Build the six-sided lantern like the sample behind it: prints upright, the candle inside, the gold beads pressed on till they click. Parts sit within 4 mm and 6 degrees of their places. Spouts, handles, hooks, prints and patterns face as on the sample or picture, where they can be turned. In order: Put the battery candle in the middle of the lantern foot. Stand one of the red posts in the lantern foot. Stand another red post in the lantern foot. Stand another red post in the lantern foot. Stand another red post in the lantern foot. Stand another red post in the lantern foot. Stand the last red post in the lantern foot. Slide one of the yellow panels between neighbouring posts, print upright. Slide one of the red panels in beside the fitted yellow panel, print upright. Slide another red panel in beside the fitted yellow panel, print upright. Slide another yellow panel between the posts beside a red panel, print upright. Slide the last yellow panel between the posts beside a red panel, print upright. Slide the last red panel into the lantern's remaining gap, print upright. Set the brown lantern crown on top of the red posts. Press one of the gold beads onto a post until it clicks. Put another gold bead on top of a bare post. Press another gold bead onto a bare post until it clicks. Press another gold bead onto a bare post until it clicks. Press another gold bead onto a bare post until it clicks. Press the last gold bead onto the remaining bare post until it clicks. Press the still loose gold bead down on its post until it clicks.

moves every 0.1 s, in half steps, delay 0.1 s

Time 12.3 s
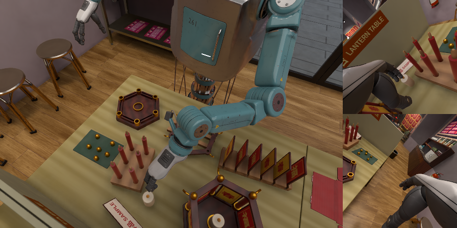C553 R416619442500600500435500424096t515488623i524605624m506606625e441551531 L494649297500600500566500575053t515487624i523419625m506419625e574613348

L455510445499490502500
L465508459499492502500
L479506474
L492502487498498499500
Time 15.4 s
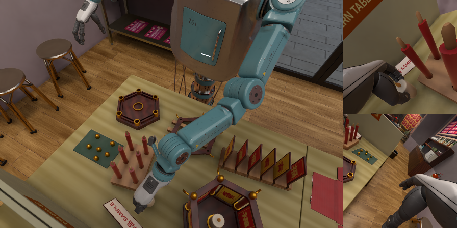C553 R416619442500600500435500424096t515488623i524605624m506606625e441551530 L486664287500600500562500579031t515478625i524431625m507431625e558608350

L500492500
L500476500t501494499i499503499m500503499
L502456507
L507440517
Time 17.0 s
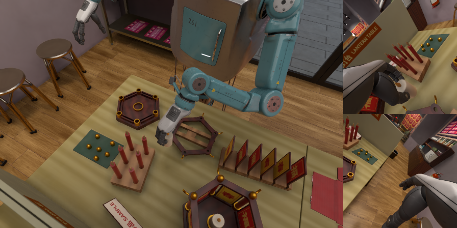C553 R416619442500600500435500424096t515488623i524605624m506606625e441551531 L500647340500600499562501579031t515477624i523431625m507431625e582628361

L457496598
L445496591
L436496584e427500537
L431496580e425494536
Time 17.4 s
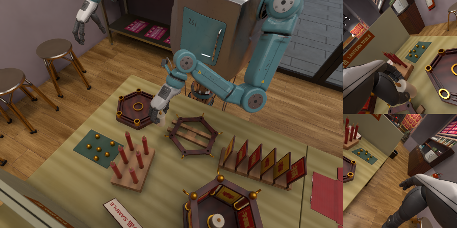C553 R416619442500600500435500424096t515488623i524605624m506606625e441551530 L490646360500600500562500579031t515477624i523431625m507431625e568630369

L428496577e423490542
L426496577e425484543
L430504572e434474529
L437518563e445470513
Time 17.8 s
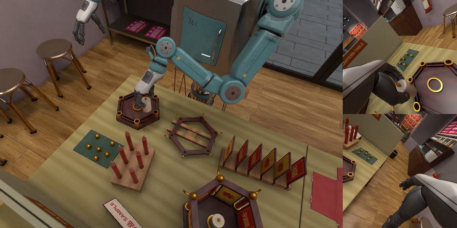C553 R416619442500600500435500424096t515488623i524605624m506606625e441551531 L474646377500600500562500579031t515477624i523431625m507431625e552627377

L455532546e464476501
L478536522e487486489
L494530506501500503500e499492483
Le503494484
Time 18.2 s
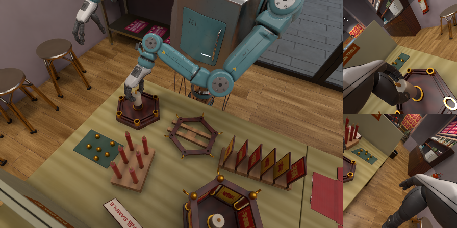C553 R416619442500600500435500424096t515488623i524605624m506606625e441551530 L467652385500600500562500579031t515477624i523431625m507431625e547623376

hold
Le497490489
hold
hold
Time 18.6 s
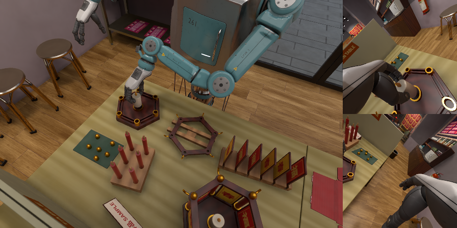C553 R416619442500600500435500424096t515488623i524605624m506606625e441551531 L467653385499600500562500579031t515477624i523431625m507431625e547621374

hold
L500508500503500499500e497496495
L500516500e499494491
L500520500501500498500e499494491
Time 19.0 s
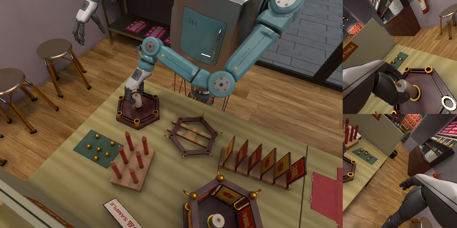C553 R416619442500600500435500424096t515488623i524605624m506606625e441551530 L467655385500600501561499579031t515477624i523431625m507431625e547621373

L500520500e500494494
L500518500e501494492
L500516500e501494492
L500510500e499494491
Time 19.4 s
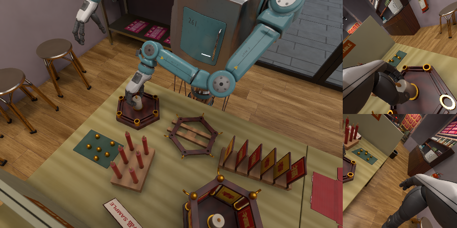C553 R416619442500600500435500424096t515488623i524605624m506606625e441551531 L467659385501600501562499579031t515477624i523431625m507431625e547619371

Le497492491
hold
L500502500
hold
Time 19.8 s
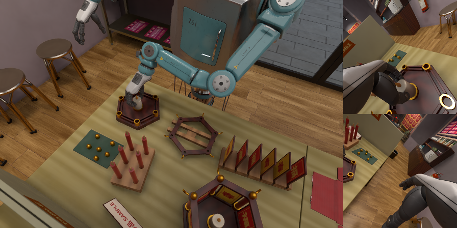C553 R416619442500600500435500424096t515488623i524605624m506606625e441551530 L467659385501600501561499579032t515478624i524431625m507431625e546618370

hold
Lt500497500i500501500m500501500
L500500500t500501500i500501500m500501500
Li500499500m500499500
Lt500502500i500498500m500498500
L500500500t500502500i500497500m500497500
L500496500t500503500i500497500m500497500
L500482500t500506500i500494500m500493500e494484487
L500464500t500505500i500494500e486472479
L499446497e486468479
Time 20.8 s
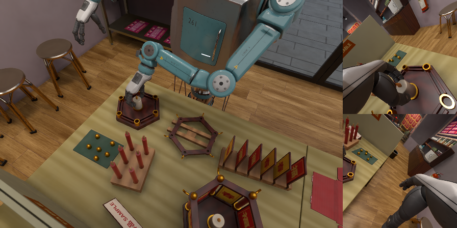C553 R416619442500600500435500424096t515488623i524605624m506606625e441551530 L467656385501600501562499579043t515483624i524425625m507425625e545615368

L500434494e487472481
L499436477500506500500e498472474
L500450456500514500500
L500464430500524500500
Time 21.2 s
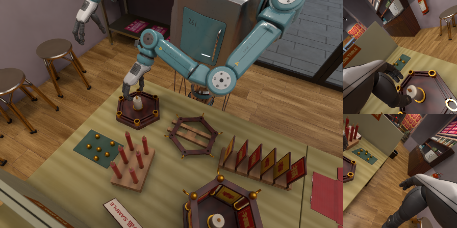C553 R416619442500600500435500424096t515488623i524605624m506606625e441551531 L466644382500600501564499577047t515485624i524422625m507422625e545609362

L500474411500530500500
L499478401500534500500
L500478397500534500500
L501478395500534500500
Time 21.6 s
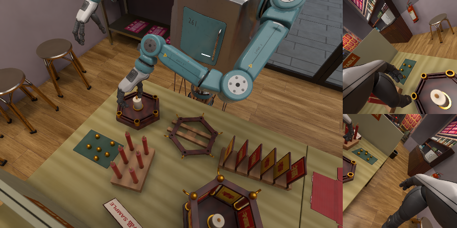C553 R416619442500600500435500424096t515488623i524605624m506606625e441551530 L467638363501600501580499560047t515485624i524422625m507422625e554604350

L498478396499534502500
L500480399499534502500
L500480405499532502500
L499484426499524502500
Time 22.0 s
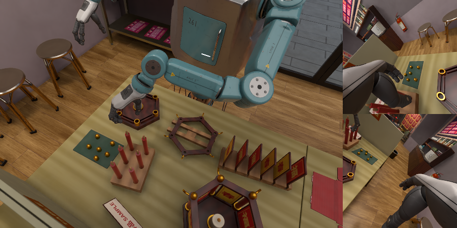C553 R416619442500600500435500424096t515488623i524605624m506606625e441551531 L467633341500600500592499539047t515485624i524422625m507422625e561597343

L501492452498516499500
L501496477498508499500
hold
L500500500
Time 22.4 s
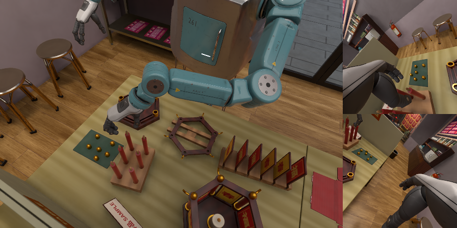C553 R416619442500600500435500424096t515488623i524605624m506606625e441551530 L467631332500600500596500529047t515485624i524422625m507422625e561595342

hold
hold
L498516499t500494500i500505500m500505500
L498532499i500510500m500510500
L500550500t500494500i500504500m500504500
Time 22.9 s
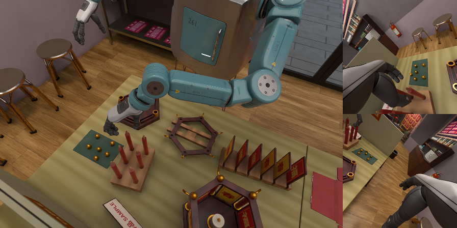C553 R416619442500600500435500424096t515488623i524605624m506606625e441551530 L467635332500600500596500529039t515481624i524427625m507427625e561597342

L500556500t500496500i500504500m500504500
L500552500t500496500i500502500m500502500
L500538500t500499500i500501500m500501500
L499520502t500496499i500502500m500502500
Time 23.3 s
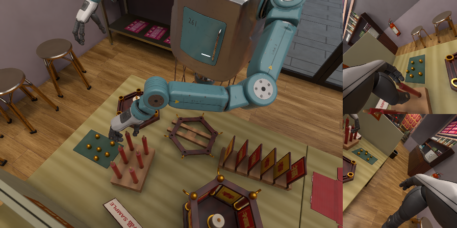C553 R416619442500600500435500424096t515488623i524605624m506606625e441551530 L467645332500600500596500529031t515476624i524431625m507430625e562601344

L500506500t500499500i501500500m499500500
Lt500496499i500502500m500502500
Lt500500501i500501500m500501500
Lt500498500
Lt500501500
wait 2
Lt500498500i500502500m500502500
Lt500496500i500504500m500504500
Li500504500m500504500
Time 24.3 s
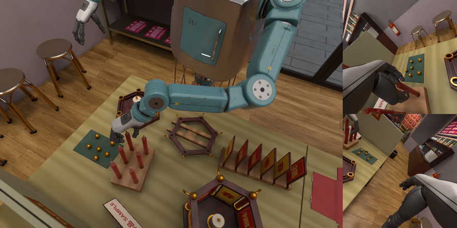C553 R416619442500600500435500424096t515488623i524605624m506606625e441551530 L467646332500600500596500529025t516473624i524433625m506433625e562602345

Lt500497500i500504500m500504500
Lt500497500i500504500m500504500
Lt499497500i500505500m500504500
Lt499497500i500505500m500504500
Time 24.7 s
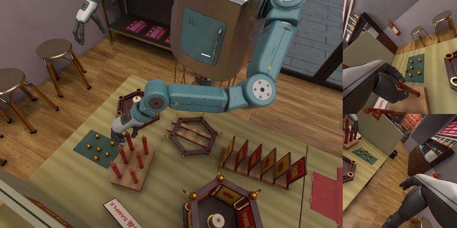C553 R416619442500600500435500424096t515488623i524605624m506606625e441551530 L467646332500600500596500529016t516469624i524438625m506438625e562602345

Lt500497500i500505500m500504500
Lt500496500i500505500m500504500
Lt500501500i499500500m500505500
Lt500499500i499502500m500501500
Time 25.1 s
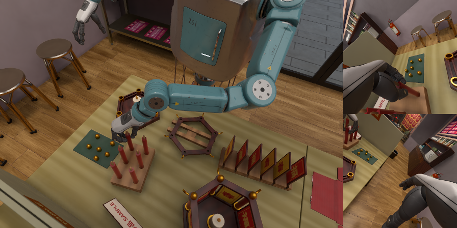C553 R416619442500600500435500424096t515488623i524605624m506606625e441551530 L467646332500600500596500529010t515468625i524443626m506442625e562602345

L500502500t501497499i499502499
L500498500i500502499m500499499
L500484500
L500464500t500497499
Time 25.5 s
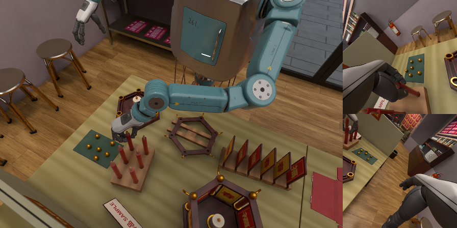C553 R416619442500600500435500424096t515488623i524605624m506606625e441551530 L467645332500600500596500529010t515468624i524443626m506442625e562601344

L499444502
L496432507
L489430526
L480436548500502500500
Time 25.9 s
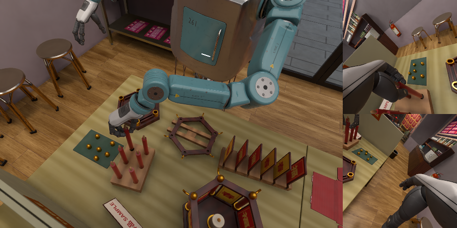C553 R416619442500600500435500424096t515488623i524605624m506606625e441551530 L466633333500600500596500529010t515468624i524442625m506442625e560596343

L470454570500504500500
L464474589
L463486599500504500500
L466490603500504500500e455496527
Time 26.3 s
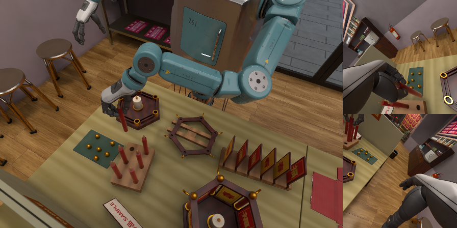C553 R416619442500600500435500424096t515488623i524605624m506606625e441551531 L459625349500600500596500527010t515468624i524442625m506442625e551595347

L476490606502504501500e460496527
L487490609502504501500
L500490608500504500500
L511490607500504500500
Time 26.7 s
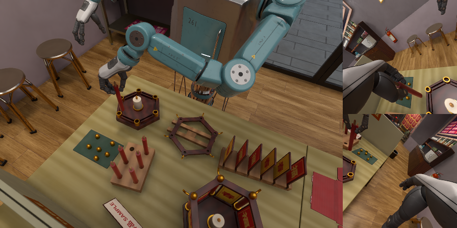C553 R416619442500600500435500424096t515488623i524605624m506606625e441551530 L455623372500600500597500524010t515468624i524442625m506442625e544595353

L524492607500504500500
L533494604501504498500
L537500599501504498500
L533512591500504500500e483502520
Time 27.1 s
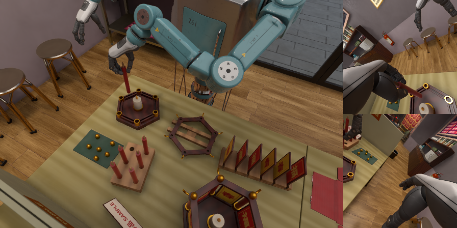C553 R416619442500600500435500424096t515488623i524605624m506606625e441551530 L460621394500600500598500522010t515468624i524442625m506442625e539597359

L525540570e493500508
L516562541e502514507
L508560520
L503546505
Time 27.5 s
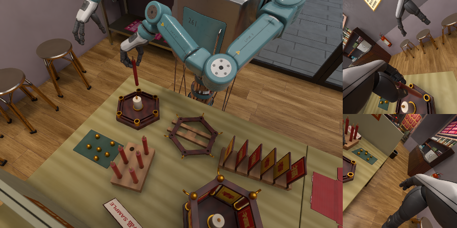C553 R416619442500600500435500424096t515488623i524605624m506606625e441552530 L465630407500600499598500520010t515468624i524442625m506442625e539600361

L500526500
hold
hold
hold
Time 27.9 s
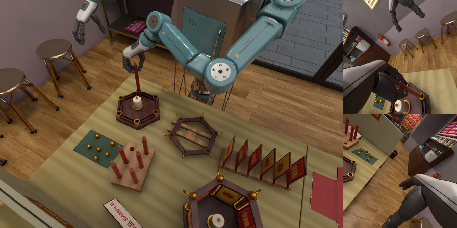C553 R416619442500600500435500424096t515488623i524605624m506606625e441551531 L465635408500600500598500520010t515468624i524442625m506442625e540602361

hold
L499506502
L497510503
L497514501
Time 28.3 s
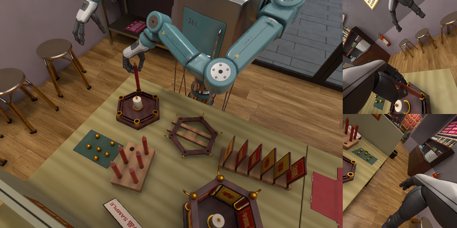C553 R416619442500600500435500424096t515488623i524605624m506606625e441551530 L465636408500600500598500520010t515468624i524442625m506442625e540602361

L500514500
L500510500
hold
L500504500
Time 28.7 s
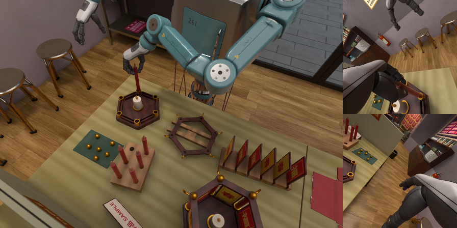C553 R416619442500600500435500424096t515488623i524605624m506606625e441551530 L465638408500600500598500520010t515468624i524443625m506442625e540603361

hold
hold
hold
L500502500t501493498i499504499m500503499
L500506500t502486496i499507498m499506498
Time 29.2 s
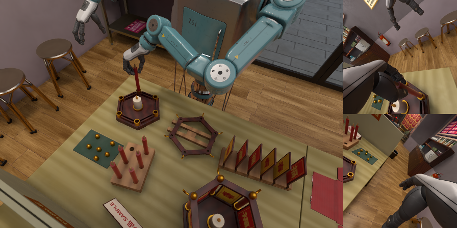C553 R416619442500600500435500424096t515488623i524605624m506606625e441551530 L465638408500600500598500520010t515467624i524443625m507442625e540603361

L500512500t503480493i498510496m499509496
L501516498
L501518498t502481493i498510496
L501520498
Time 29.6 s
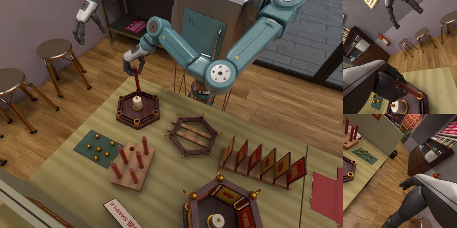C553 R416619442500600500435500424096t515488623i524605624m506606625e441551530 L465640408500600500598500520006t515465623i524443625m506444624e541604362

L500516500501500498500
hold
L501508498
hold
hold
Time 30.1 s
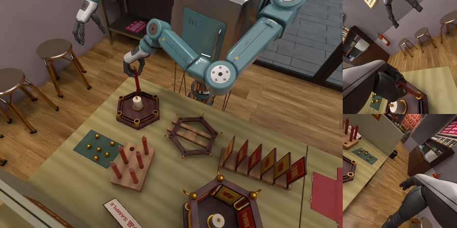C553 R416619442500600500435500424096t515488623i524605624m506606625e441551530 L465641408500600500598500520006t515465623i525443625m506444624e541605362

hold
L503510499
L503512499
L503518499
L501522498
L501524498
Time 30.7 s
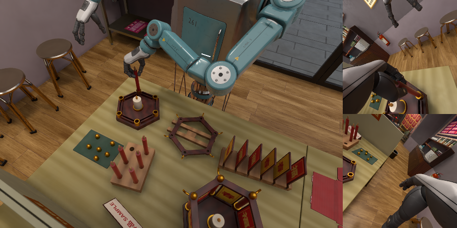C553 R416619442500600500435500424096t515488623i524605624m506606625e441551530 L465643408500600500598500520006t515465623i525443625m506444624e541606362

L503522499
L503522497
hold
hold
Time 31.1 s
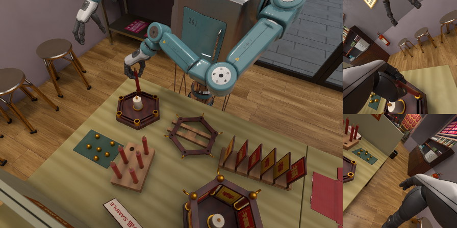C553 R416619442500600500435500424096t515488623i524605624m506606625e441551530 L465644408499600500598501520006t515465623i525443625m506444624e542606362

Li497511496
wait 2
L501514498t501491497i498506498m500504498
L501508498t500501500i499500500m500501500
L501506498i500499500m500499500
L501502498t500501500i500498500m500498500
L501498498t500501500i500498500m500497500
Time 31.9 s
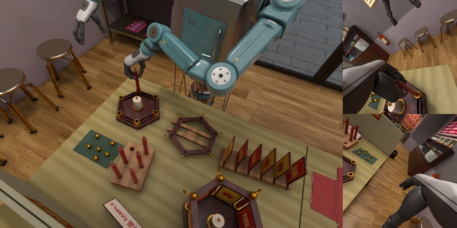C553 R416619442500600500435500424096t515488623i524605624m506606625e441551530 L465644408500600500598500520009t514467624i525442625m506443624e542606362

L501492498t500502500i500498500m500497500
L500478500t500508501i500490500m500491501
L500462500i499490499m500491501e489478494
L500444500t501505501i499493500m501493501e485470493
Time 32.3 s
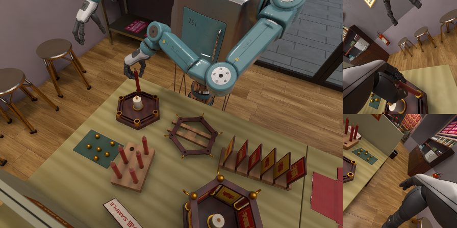C553 R416619442500600500435500424096t515488623i524605624m506606625e441551531 L465641407500600500598500520020t514472624i525435625m506437624e541604361

L502434494i499498500e487466489
L505438472500504500500
L510452444500510500500
L515476416500514500500i500501500
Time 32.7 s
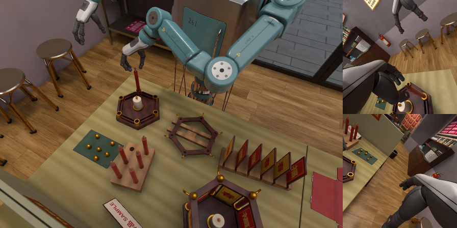C553 R416619442500600500435500424096t515488623i524605624m506606625e441551531 L466628403500600500598500518028t515475625i524431625m507432625e542598356

R500500500 L521498399500516500500
L521506393500516500500
L521508393500516500500
L521508393500516500500
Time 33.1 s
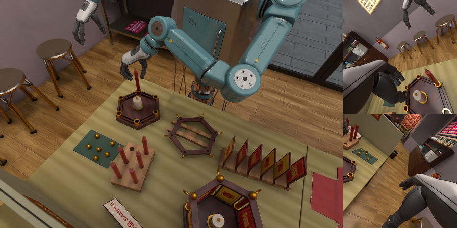C553 R416619442500600500435500424096t515488623i524605624m506606625e441551531 L470627382500600500600500507028t515475625i524432625m507432625e556596345

L521508393500516500500
L521508393500516500500
L521508393500516500500
L521508393500516500500
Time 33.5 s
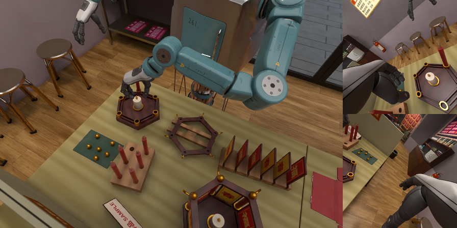C553 R416619442500600500435500424096t515488623i524605624m506606625e441551531 L475629359500600500600500495028t515475625i524432625m507432625e569594339

L520508395500518500500
L521508397498518499500
L519508403498516499500
L514506425498512499500
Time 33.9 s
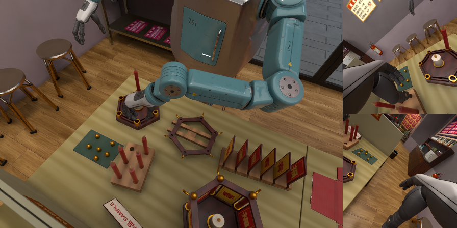C553 R416619442500600500435500424096t515488623i524605624m506606625e441551531 L479631337500600500598500482028t515475625i524432625m507432625e573592337

L508504450500508500500
L504502476
hold
L501500498498500499500
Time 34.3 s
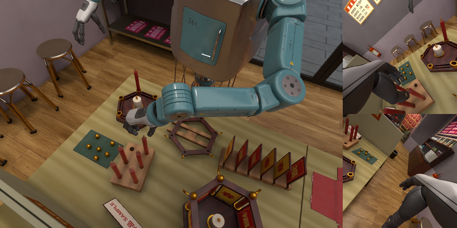C553 R416619442500600500435500424096t515488623i524605624m506606625e441551531 L481631328500600501597500477028t515475625i524432625m507432625e572592336

hold
hold
hold
L501516503
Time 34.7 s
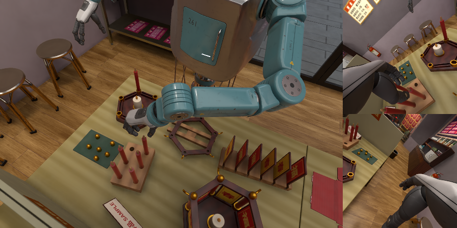C553 R416619442500600500435500424096t515488623i524605624m506606625e441551531 L481631327500600500597500477028t515475625i524432625m507432625e572592336

L502532501e506508502
L502550501
L500556500
L500552500
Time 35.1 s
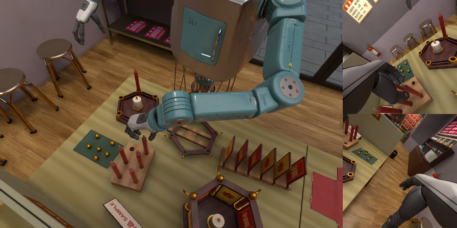C553 R416619442500600500435500424096t515488623i524605624m506606625e441551531 L481641328500600500597500477028t515475625i524432625m507432625e573595338

L500538500
L500520500
L500508500
hold
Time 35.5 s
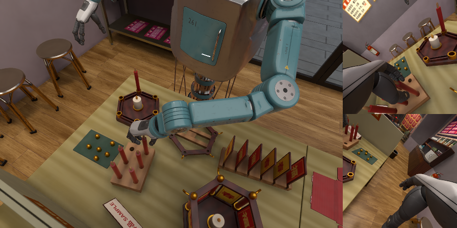C553 R416619442500600500435500424096t515488623i524605624m506606625e441551531 L482646328500600500597500477028t515475625i524432625m507432625e573597339

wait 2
Lt500494499i500505500m500504500
hold
Lt500495500i500505500m500505500
Lt500497500i500505500m500505500
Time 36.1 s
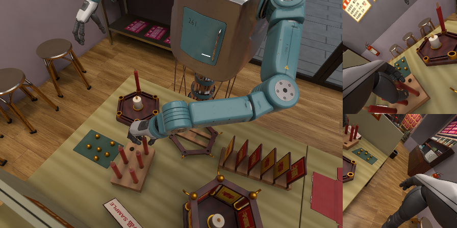C553 R416619442500600500435500424096t515488623i524605624m506606625e441551531 L481646328500600500597500477018t515470624i524437625m507436625e573597339

Lt500497500i500505500m500505500
Lt500496500i500505500m500505500
Lt500496500i500505500m500505500
Lt500501500i499500500m500505500
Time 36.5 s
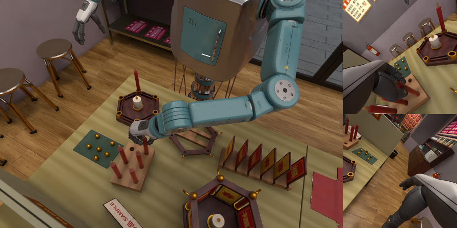C553 R416619442500600500435500424096t515488623i524605624m506606625e441551531 L481646328500600500597500477010t515467625i524441626m507442625e573597339

Lt500498499i499502499m500500499
Lt500496499m500500499
L500492500
L500476500
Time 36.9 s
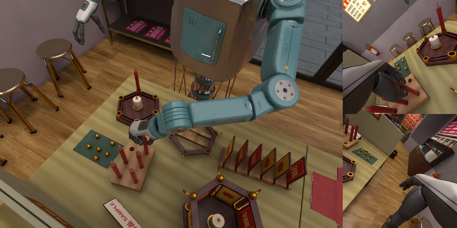C553 R416619442500600500435500424096t515488623i524605624m506606625e441551531 L481645328500600500597500477010t515467624i524442625m507442625e573597339

L499454502
L501440504
L501432515
L503432535
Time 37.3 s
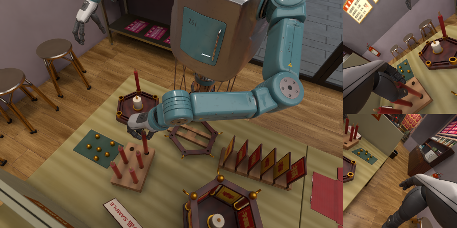C553 R416619442500600500435500424096t515488623i524605624m506606625e441551531 L481634329500600500597500477010t515467624i524442625m507442625e573593337

L503446560
L505470586500500500500e513492494
L507486601e509498497
L507494606
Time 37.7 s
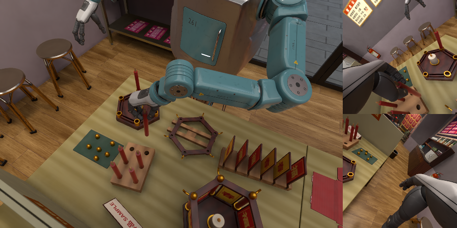C553 R416619442500600500435500424096t515488623i524605624m506606625e441551530 L482626346500600499597500477010t515467624i524442625m507442625e576590335

L507498608
L507498608
L507498608
L507498608
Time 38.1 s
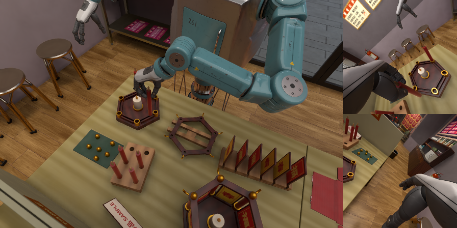C553 R416619442500600500435500424096t515488623i524605624m506606625e441551530 L484625369500600500597500477010t515467624i524442625m507442625e573593337

L507498608
L507498608
L507510595
L505532575
